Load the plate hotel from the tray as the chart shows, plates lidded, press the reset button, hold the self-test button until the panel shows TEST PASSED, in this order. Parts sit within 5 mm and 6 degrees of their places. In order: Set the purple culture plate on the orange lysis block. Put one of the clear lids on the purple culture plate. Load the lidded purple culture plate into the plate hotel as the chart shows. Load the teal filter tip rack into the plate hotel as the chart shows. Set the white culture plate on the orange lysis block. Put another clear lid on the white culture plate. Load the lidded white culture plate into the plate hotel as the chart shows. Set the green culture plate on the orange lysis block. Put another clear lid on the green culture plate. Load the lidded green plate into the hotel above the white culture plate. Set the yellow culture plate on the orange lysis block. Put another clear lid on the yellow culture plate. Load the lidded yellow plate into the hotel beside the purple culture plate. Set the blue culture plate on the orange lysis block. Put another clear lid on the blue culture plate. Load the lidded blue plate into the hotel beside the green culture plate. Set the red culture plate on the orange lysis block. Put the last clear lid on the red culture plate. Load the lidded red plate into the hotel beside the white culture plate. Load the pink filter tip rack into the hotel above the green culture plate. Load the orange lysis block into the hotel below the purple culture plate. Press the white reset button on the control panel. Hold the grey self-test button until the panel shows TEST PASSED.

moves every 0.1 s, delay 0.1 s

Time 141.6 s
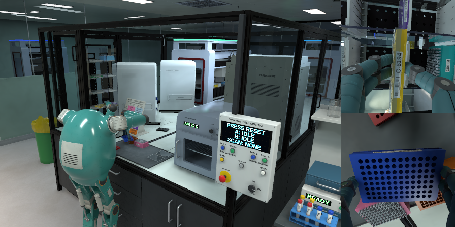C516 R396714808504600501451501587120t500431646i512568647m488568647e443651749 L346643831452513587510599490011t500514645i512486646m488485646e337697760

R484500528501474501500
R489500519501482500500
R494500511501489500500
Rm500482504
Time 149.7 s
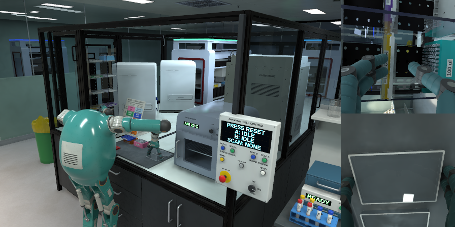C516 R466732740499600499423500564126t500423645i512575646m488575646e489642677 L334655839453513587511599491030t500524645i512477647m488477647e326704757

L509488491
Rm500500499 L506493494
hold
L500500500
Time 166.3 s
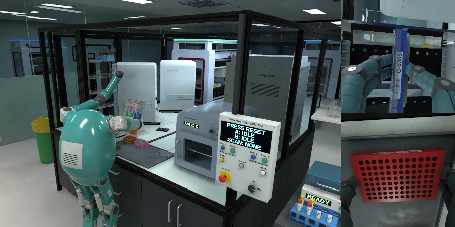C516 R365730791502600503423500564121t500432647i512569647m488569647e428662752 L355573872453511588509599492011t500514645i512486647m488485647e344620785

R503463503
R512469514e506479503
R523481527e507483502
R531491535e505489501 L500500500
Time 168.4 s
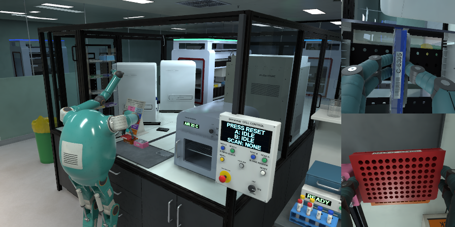C516 R396720827502600503423500564120t500432646i512569647m488569648e421652756 L355573872453511588510599493011t500514645i512486647m488485647e344620785

hold
R500501500
hold
R501501500500501500500t500516503i500488503m500488503 Lt500487495i500513495m500512496
Rt500505501i500496501m500496501 L500501500t500496499i500504499m500504499
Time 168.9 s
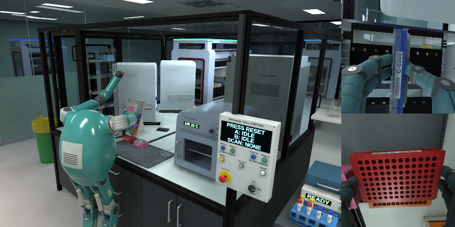C516 R396721827502600503423500564120t500432646i512569647m488569648e421652756 L355573872453511588510599493011t500514645i512486647m488485647e344620785

R500500500t500499500i500501500m500501500 Lt500501500i500499500m500499500
R500499500t500498500i500502500m500502500 L500501500t500502500i500498500m500498500
R500496500t500497501i500503500m500503500 Lt500503500i500497500m500497500
R500489500t500496500i500504499m500504499 L501501499t500504500i500496500m500496500
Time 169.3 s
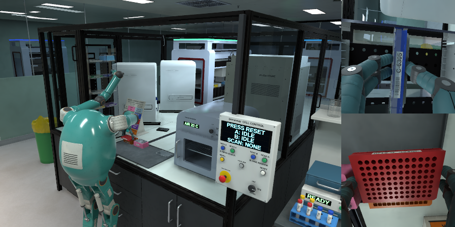C516 R396720827502600503424500565125t500429646i512571647m488571647e421652756 L355574872453511588510599493016t500517645i512484647m488483647e344621785

R501483500t500492497i500507497m500507497 L504501496t500507500i500493500m500493500
R506481495 L514501487499499500500m500495499
R514482489t500495497 L524502479497499499500
R526490481e542495488 L520507483498499499500
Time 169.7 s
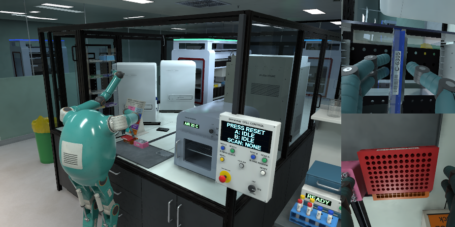C516 R397714826502600503424500565126t500422644i512577645m488577645e425649756 L357574870453511587510599493027t500523645i512479647m488478647e346621784

R535498474m500501499e551499482 L508513493
R540502470i500501500e552502476 L499512502
R541501469e549502472 L495505505
R542500468e545500470 L492499504
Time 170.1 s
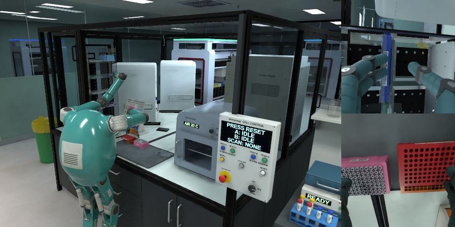C516 R411712816502600503424500565126t500420643i512579644m488578644e446649748 L363579866452513587511599491030t500524645i512477647m488477646e349624782

R543503467e542500468 L492502506
R543502468 L492501507
R543501469 L492500507
R543501468 L492500507
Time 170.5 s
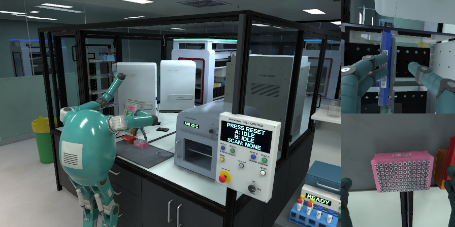C516 R430712802502600503424499565126t500420643i512579644m488579644e465648734 L359579868452513587511599491030t500524645i512477647m488477646e347624784

R542501468500499500500 L493500507
R542502468 L494502505
R542502469 L496503504
R543501469 L498502502
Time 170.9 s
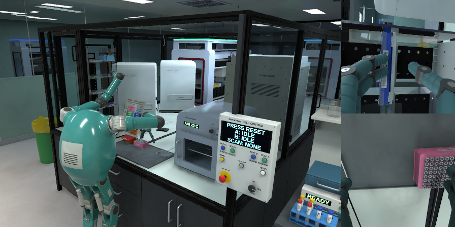C516 R449713787502600504423499564126t500420643i512579644m488579644e478647717 L356579871452513587511599491030t500524645i512477647m488477646e345625785

R542501468e516488463 L500501500
R543501468 L506501495
R543501468 L511499490
R541502470 L512494488
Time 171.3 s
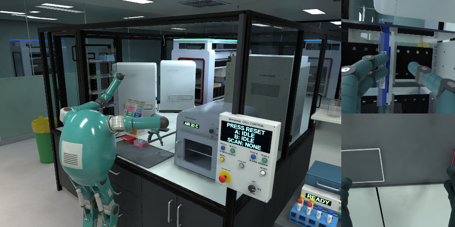C516 R468713774502600504423499564126t500420643i512579644m488579644e486643700 L356579871452513587511599491030t500524645i512477647m488477646e345625785

R536501473 L511489489
R528501479 L510487489
R518501486499500499500 L509489490
R509500494 L505493494
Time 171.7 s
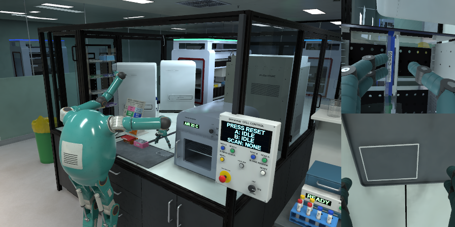C516 R484714762501600503423499564126t500420643i512579644m488579644e488639687 L362576865452513587511599491030t500524645i512477647m488477646e348621782

hold
R500500500
hold
hold
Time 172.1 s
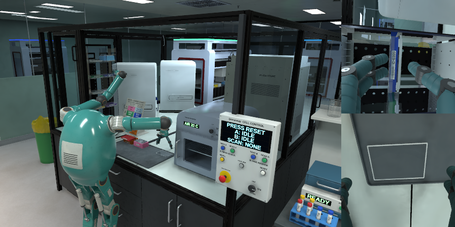C516 R486714760502600503423500564126t500420643i512579644m488579644e489639685 L363574864452513587511599491030t500524645i512477647m488477646e349619781

hold
R502505498t500504502i500496502m500497502 L499504512
R505511496499500501500 L499508523
R509518493498500502500t500503502m500497502 L498510527
R511524491498500502500t500504502i500496501m500499500 L499509525
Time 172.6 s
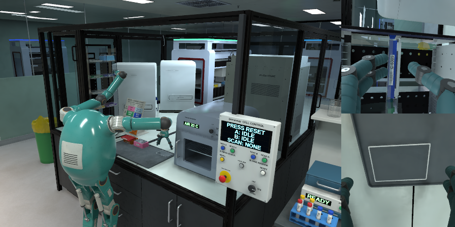C516 R487716759502600502423500564126t500423644i512577645m488577645e489639685 L362576869452513587511599491030t500524645i512477647m488477646e348617781

R510526491498500502500t500500501i500499501m500499501 L498506516
R508524493498500501500t500503501i500496501m500497501 L497502507
R504519496t500499500i500501500m500499501 L496503504
R501514499500500500500t500499499 L496503503
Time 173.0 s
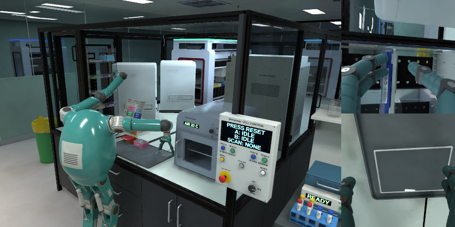C516 R492728755499600499423500564126t500425646i512573647m488575646e488645685 L361578876452513587511599491030t500524645i512477647m488477646e346613782

R498507502t500498499m500501500 L498502502
R497502503 L500500500
R496501503e500498504 L506500495
R496500503 L511499489
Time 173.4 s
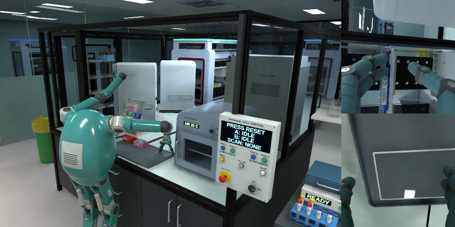C516 R491731756499600499423500564126t500424645i512575646m488575646e488646686 L360579877452513587511599491030t500524645i512477647m488477646e346614782

R497498503 L508494483
R497496503 L502488479
R489496510 L498488477
R481499516 L497490478
